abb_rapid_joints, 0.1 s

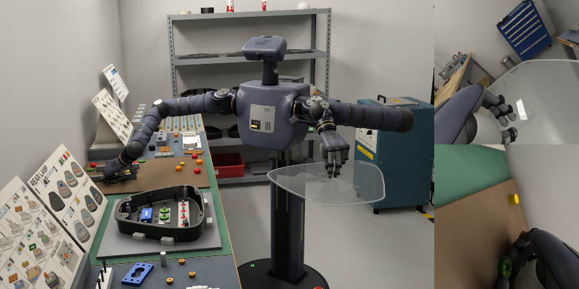R joints 70 70 -92 92 34 -81 64, 491 -567 10, -32 -42 -85, 79 -62 0, 20, tips 17 23 107, 17 72 108, 6 43 74, -10 40 66, -21 39 59. L joints 62 90 -48 133 52 -98 82, 429 446 233, 13 14 -98, -68 -71 -19, 7, tips 16 -35 124, 25 -58 125, 6 -57 126, -10 -43 56, -22 -42 51. Torso joints 702. Base. Camera 1667 955 734, -76 -59 -29, -60 80 -4
T_ROB_R: MoveAbsJ [70.1,70.5,-92.4,92.4,34.2,-80.6,63.9], vmax, fine, tool0;
T_ROB_R: g_MoveTo 19.5;
T_ROB_R: Set_thumb [16.5,22.8,106.6];
T_ROB_R: Set_index [16.7,71.5,107.6];
T_ROB_R: Set_middle [6.1,43.1,74.1];
T_ROB_R: Set_ring [-10.1,40.4,65.7];
T_ROB_R: Set_little [-21.0,39.3,59.1];
T_ROB_L: MoveAbsJ [62.5,89.6,-47.7,133.2,51.8,-97.7,82.2], vmax, fine, tool0;
T_ROB_L: g_MoveTo 7.1;
T_ROB_L: Set_thumb [15.9,-35.5,123.8];
T_ROB_L: Set_index [24.7,-57.7,125.3];
T_ROB_L: Set_middle [6.2,-57.4,125.6];
T_ROB_L: Set_ring [-9.9,-43.2,55.6];
T_ROB_L: Set_little [-21.7,-41.6,51.2];
Set_torso [701.8];
Set_base [0.0,0.0,0.0];

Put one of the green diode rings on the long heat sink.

T_ROB_R: MoveAbsJ [69.9,70.5,-92.5,92.4,34.4,-80.4,63.8], vmax, fine, tool0;
T_ROB_R: g_MoveTo 19.8;
T_ROB_R: Set_thumb [16.5,18.8,106.6];
T_ROB_R: Set_index [17.7,66.5,107.6];
T_ROB_R: Set_middle [6.1,43.1,74.2];
T_ROB_R: Set_ring [-10.1,40.2,65.7];
T_ROB_R: Set_little [-21.3,39.3,58.6];
T_ROB_L: MoveAbsJ [62.7,89.5,-47.5,133.3,51.8,-98.1,82.1], vmax, fine, tool0;
T_ROB_L: g_MoveTo 0.0;
T_ROB_L: Set_thumb [17.6,-54.3,116.9];
T_ROB_L: Set_index [21.9,-48.6,121.4];
T_ROB_L: Set_middle [5.5,-48.0,121.2];
T_ROB_L: Set_ring [-10.0,-43.5,55.4];
T_ROB_L: Set_little [-21.0,-40.8,51.9];
